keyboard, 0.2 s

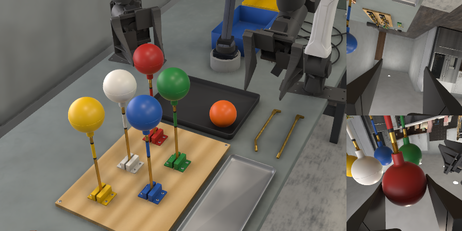R -89 584 1008, 38 0 -93, 93 0 38, 75. L 166 572 837, -46 40 -79, 87 1 -50, 75. Camera 842, -3 60 80, 100 4 0

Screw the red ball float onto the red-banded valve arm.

R> a3 r1 w7 L> x1
